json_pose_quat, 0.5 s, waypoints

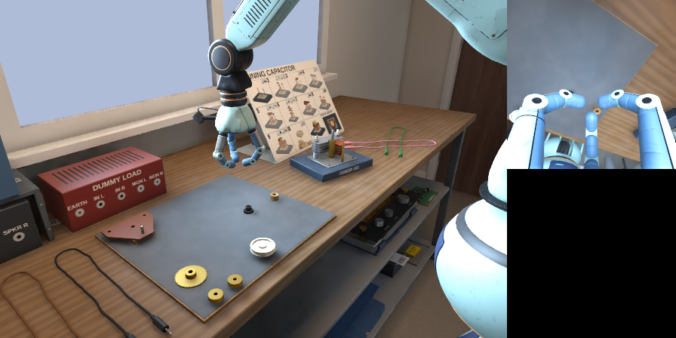R 516 113 902, -1 -1 -100, -1 -100 1, 21, tips 0 -19 132, 16 9 132, -16 9 133. Base. Camera -57 641 1234, 64 -65 -40, -72 -69 -3
{"arm": {"position": [0.516, 0.113, 0.902], "rotation": [0.004, 1.000, -0.003, -0.005], "gripper": 0.021, "thumb": [0.000, -0.019, 0.132], "index": [0.016, 0.009, 0.132], "middle": [-0.016, 0.009, 0.133]}, "base": [0.000, 0.000, 0.000]}

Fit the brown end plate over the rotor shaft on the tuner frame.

{"arm": {"position": [0.536, 0.305, 0.877], "rotation": [0.005, 0.976, -0.218, -0.002], "index": [0.016, 0.010, 0.132]}}
